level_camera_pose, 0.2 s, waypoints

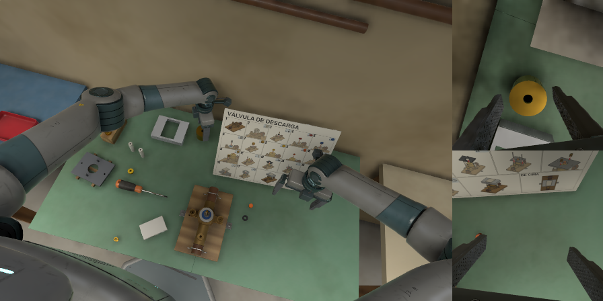R 327 888 268, 0 100 0, 93 0 -37, 128. L 1 989 589, 0 100 0, 25 0 -97, 78. Base. Camera 1037, 9 89 45, 100 -10 0
R582722317500600500593500463128 L500747397500600500525500403078 B500500500

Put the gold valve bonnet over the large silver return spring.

L500752397500600501525501403078
